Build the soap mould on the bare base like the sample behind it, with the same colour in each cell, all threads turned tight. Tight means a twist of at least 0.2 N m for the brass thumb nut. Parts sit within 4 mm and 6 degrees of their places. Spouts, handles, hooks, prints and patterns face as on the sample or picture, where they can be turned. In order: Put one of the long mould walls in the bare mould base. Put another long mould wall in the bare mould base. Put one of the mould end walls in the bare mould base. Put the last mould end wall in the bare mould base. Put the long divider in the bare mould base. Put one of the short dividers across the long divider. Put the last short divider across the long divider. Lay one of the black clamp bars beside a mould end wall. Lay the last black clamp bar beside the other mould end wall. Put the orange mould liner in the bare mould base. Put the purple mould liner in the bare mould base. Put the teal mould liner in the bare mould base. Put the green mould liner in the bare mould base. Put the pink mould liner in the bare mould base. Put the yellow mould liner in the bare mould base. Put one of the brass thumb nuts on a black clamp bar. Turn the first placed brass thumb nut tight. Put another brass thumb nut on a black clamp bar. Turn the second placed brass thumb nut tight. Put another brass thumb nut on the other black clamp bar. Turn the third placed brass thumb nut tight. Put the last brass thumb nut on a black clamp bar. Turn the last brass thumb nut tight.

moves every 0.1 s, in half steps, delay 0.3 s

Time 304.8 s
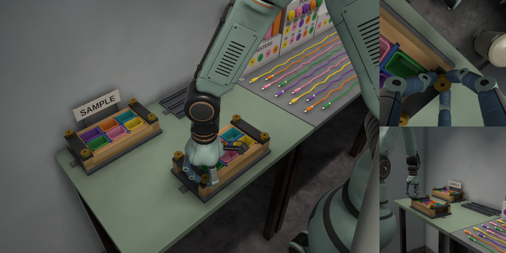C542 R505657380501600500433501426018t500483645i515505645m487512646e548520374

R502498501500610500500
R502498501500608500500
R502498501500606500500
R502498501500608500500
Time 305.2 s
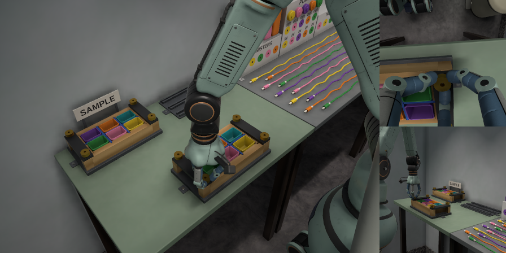C542 R504657380500600500400500500018t500483645i515506645m486512646e548520374

R503498503500606500500
R503498503500608500500i463487471m532472468
R504498501500608500500
R504498501500608500500
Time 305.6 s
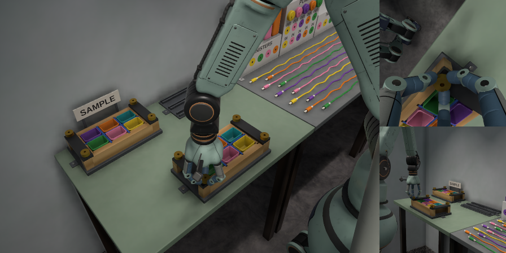C542 R504657380500600500431500572018t500483645i515506645m486511646e548520374

R504498501500608500500
R506498499500608500500
R506496499500608500500
R504496498500608500500
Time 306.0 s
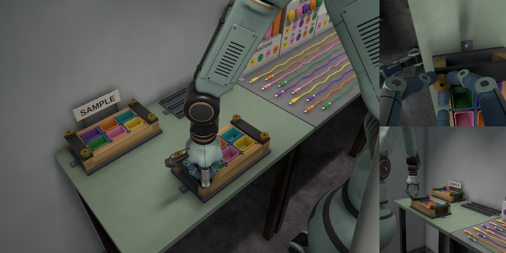C542 R504658381500600501506499600018t500483645i514507645m485510646e548520374

R505498497500610500500
R505498497500608500500t500523487i469487477m532476474
R503496497500588500500t500510495i486493492m515491492
R503496497500560500500t500499500i502498500m501503500
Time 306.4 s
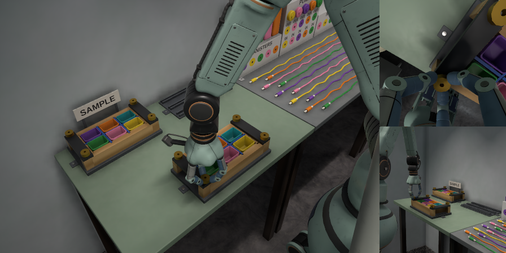C542 R504658381501600501577499564018t500483645i513508645m484510646e548520374

R501498496500534500500t500497500i504499500m499504500
Rt500496500i505499500m498505500
R501498498t500493500i508501500m496507500
Ri508501500m496505500
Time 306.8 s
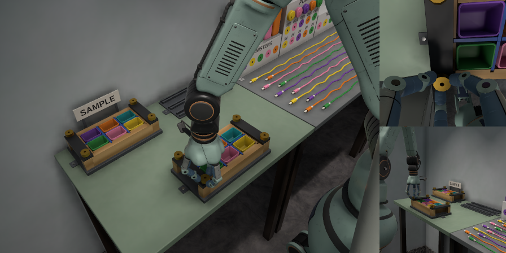C542 R504657381501600500599499512022t500481646i513512646m481507647e548520374

R500500500500500500500t500497501
Ri502501501m499500500
R500500500500494500500t500497500i503502500m497501500
R500500500500480500500t500496500
